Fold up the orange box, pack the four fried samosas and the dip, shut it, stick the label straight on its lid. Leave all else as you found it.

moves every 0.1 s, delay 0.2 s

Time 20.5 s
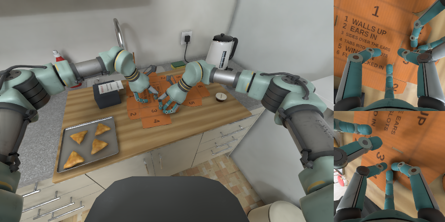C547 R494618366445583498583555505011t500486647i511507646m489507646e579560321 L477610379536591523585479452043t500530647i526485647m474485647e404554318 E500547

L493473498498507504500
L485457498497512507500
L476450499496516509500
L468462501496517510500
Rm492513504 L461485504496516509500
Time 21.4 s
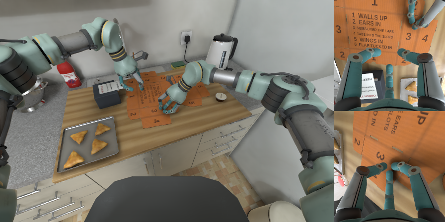C547 R494618366445583498583555502012t500486647i513507647m488508646e579560321 L461595380525596508571487431044t500530647i526485647m474485647e405539317 E500547

R544475505483541495500i497498499m502495499
R546477503483542495500i492493496m505490497 L501498497
R545477500483542495500i491492496m506489497
R544478498483541495500
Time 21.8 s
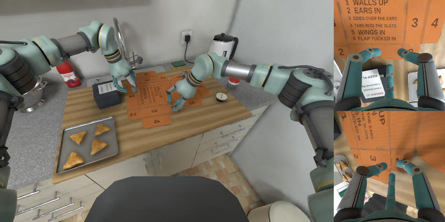C547 R506611367451587505577546456028t500485647i522515651m482518650e588552317 L455599380522597505567489427044t500530647i526485647m474485647e405540316 E500547

R543478497482541495500
R543479497482541495500i498499499
R543478496482542495500
R544478496483542495500
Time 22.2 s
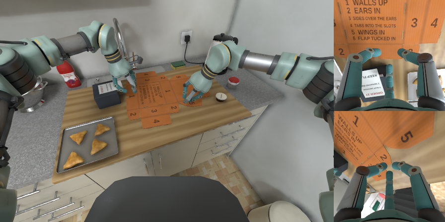C547 R523604368460591509545528415014t500486647i513507647m487508647e597545313 L455599381522598505567489427044t500530647i526485647m474485647e405540317 E500547

R544478496483541495500
R544478496483541495500
R540479496484538495500e502482495
R534482497486533495500e499482496
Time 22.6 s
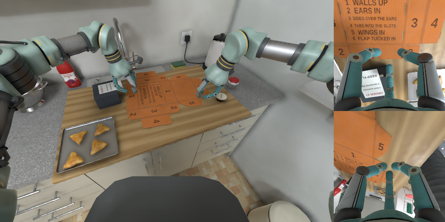C547 R539597367470595507495506400013t500486647i512507647m487507647e602538308 L455599380522598505567489427044t500530647i526485647m474485647e405540317 E500547

R524487498490523497500e497488499
R512493498495512498500e497495501
R504497498498504499500
hold
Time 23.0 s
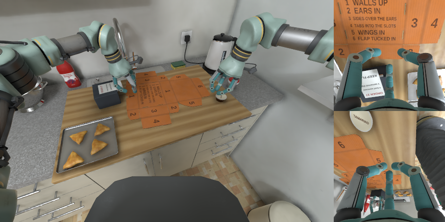C547 R552590366477597501454490412013t500486647i512507647m487507647e604531305 L455599381522598505567489427044t500530647i526485647m474485647e405540317 E500547

hold
hold
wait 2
L499499498
hold
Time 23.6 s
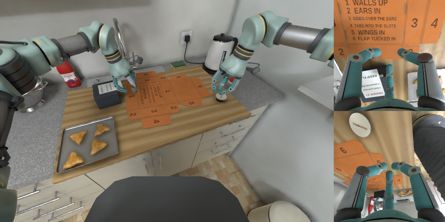C547 R553590366478597500451489413013t500486647i512507647m487507647e604531305 L454599380522598505567489427044t500530647i526485647m474485647e405540317 E500547

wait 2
R486503499506486502500
R473508498511472504500
R463511498515462505500
R461511498516461505500
R461512498517460506500
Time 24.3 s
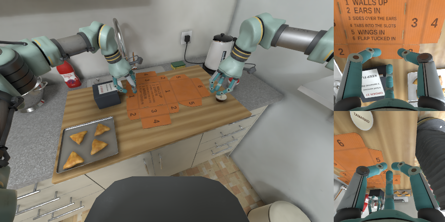C547 R549592366475597502465493407013t500486647i512507647m487507647e604532306 L454599380522598505567489427044t500530647i526485647m474485647e405540317 E500547

R462512498516460506500
R462512498516460506500
R462512499516460506500
R461512499517460506500
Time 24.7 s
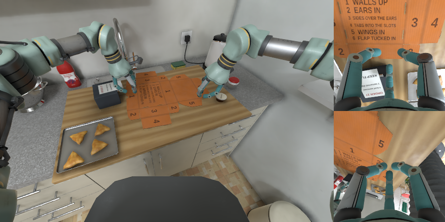C547 R535596366467594507515512402013t500486647i512507647m487507647e602538309 L454599380522598505567489427044t500530647i526485647m474485647e405540317 E500547

R462512499517460506500
R462511499517460506500
R462512499516460505500
R461512499516460505500
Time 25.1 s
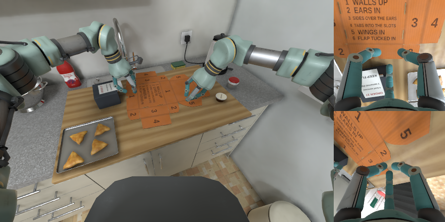C547 R520601366457590506558533426013t500486647i512507647m487507647e597544313 L454599380522598505567489427044t500530647i526485647m474485647e405540317 E500547

R462513499516460505500 L499499495500501499500
R463515499516460506500 L495501479501501495500
R465518499516462506500 L489506462502502490500
R471524498512472504500 L484520461503502486500
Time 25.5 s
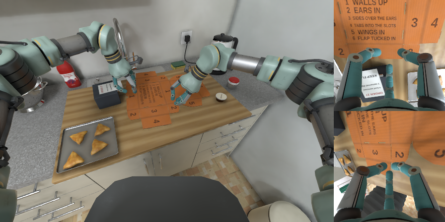C547 R506606366449586500582548470013t500486647i512507647m487507647e588550318 L454599380522597505567489426044t500530647i526485647m474485647e404540316 E500547

R477529498507484502500 L483534471503503485500
R487529498 L486541487502502489500
R495524500 L492537498501501493500
R501514500 L498526503
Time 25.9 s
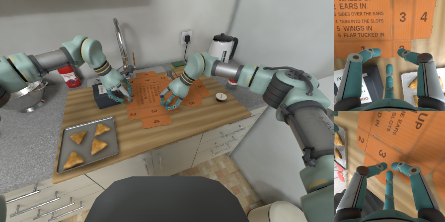C547 R495614366446584493583554510013t500486647i512507647m487507647e578557321 L450606369536593507563482424044t500530647i526485647m474485647e388548307 E500547

L503515502
Ri502504502 L505507501
Ri503506503m499506502 L506502501
Ri503507503m499507502 L508501501
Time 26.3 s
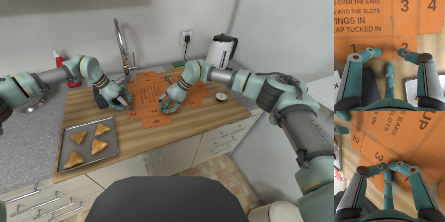C547 R494619367446584493583555511009t500486647i510503645m488502645e576561322 L448617369542591507561478424044t500530647i526485647m474485647e385556305 E500547

Ri503508504m499508503 L509501501
R501506498i504508504m499509503 L509501501
Ri504509504 L507501500m498498501
Ri505510504m499510503
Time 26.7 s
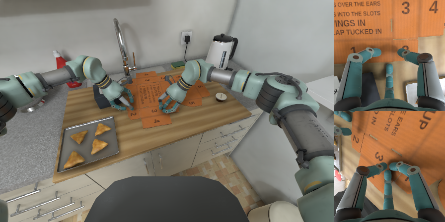C547 R494619367446584493583555511009t500486647i510503645m488502645e576561322 L450617370541591508561479424043t500530647i526485647m475486646e387557307 E500547

Rm498511503 L503501499
Ri505511504m498512503
Rm498513503
Ri506511505 Lm498498501
Ri506512505m498513503
